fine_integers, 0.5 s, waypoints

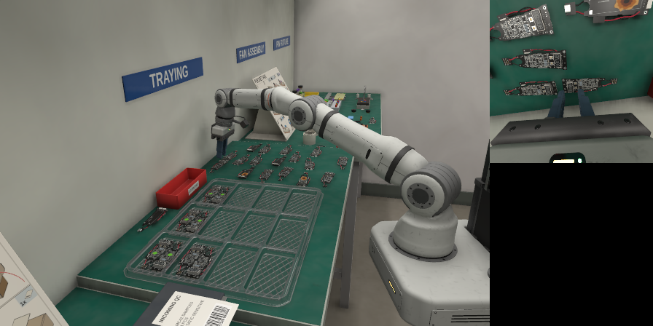R 628 -537 918, 15 -5 -99, 36 93 0, 25. Base. Camera 490 873 1410, 3 -93 -35, -100 -2 -3
62769,-53694,91807,5470,29379,-351,2479,0,0,0

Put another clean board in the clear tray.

62366,-53765,89528,5277,29414,-342,2479,1,0,-3
